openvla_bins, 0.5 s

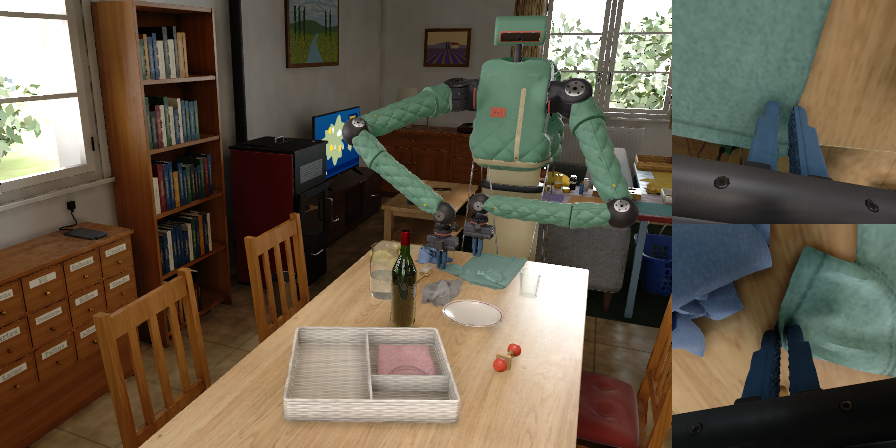R 407 160 2165, 1 95 30, 86 15 -49, 9. L 578 119 2299, 0 96 30, -86 -15 49, 10. Base. Camera 811, 0 -95 -30

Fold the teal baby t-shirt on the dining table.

131 129 126 127 128 129 0 131 128 126 128 128 128 0 128 128 128
